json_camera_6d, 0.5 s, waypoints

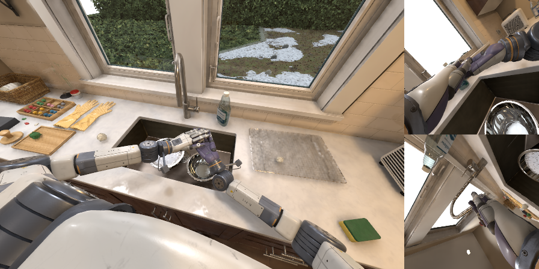R 13 -17 582, -23 -90 -38, -42 -26 87, 30, tips 56 104 74, 27 143 97, 4 154 101, -18 145 98, -40 120 88. L -30 71 667, 52 33 79, -71 68 18, 30, tips 56 -104 75, 27 -144 96, 4 -154 101, -17 -144 100, -39 -120 89. Base. Head 22 48. Camera 1549, 0 -67 -74
{"right": {"position": [0.013, -0.017, 0.582], "rotation": [0.878, -0.357, 0.320, -0.423, -0.262, 0.867], "gripper": 0.030, "thumb": [0.056, 0.104, 0.074], "index": [0.027, 0.143, 0.097], "middle": [0.004, 0.154, 0.101], "ring": [-0.018, 0.145, 0.098], "little": [-0.040, 0.120, 0.088]}, "left": {"position": [-0.030, 0.071, 0.667], "rotation": [0.478, 0.653, -0.587, -0.707, 0.683, 0.183], "gripper": 0.030, "thumb": [0.056, -0.104, 0.075], "index": [0.027, -0.144, 0.096], "middle": [0.004, -0.154, 0.101], "ring": [-0.017, -0.144, 0.100], "little": [-0.039, -0.120, 0.089]}, "base": [0.000, 0.000, 0.000], "head": [0.385, 0.839]}

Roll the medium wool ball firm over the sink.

{"right": {"position": [0.014, -0.017, 0.581], "rotation": [0.878, -0.354, 0.323, -0.425, -0.262, 0.867], "gripper": 0.029, "thumb": [0.056, 0.104, 0.074], "index": [0.027, 0.143, 0.097], "middle": [0.004, 0.152, 0.102], "ring": [-0.018, 0.145, 0.098], "little": [-0.040, 0.123, 0.085]}, "left": {"position": [-0.036, 0.077, 0.663], "rotation": [0.480, 0.652, -0.587, -0.709, 0.682, 0.179], "gripper": 0.029, "thumb": [0.056, -0.104, 0.075], "index": [0.027, -0.143, 0.098], "middle": [0.004, -0.153, 0.103], "ring": [-0.018, -0.147, 0.095], "little": [-0.040, -0.123, 0.085]}, "base": [0.000, 0.000, 0.000], "head": [0.385, 0.839]}
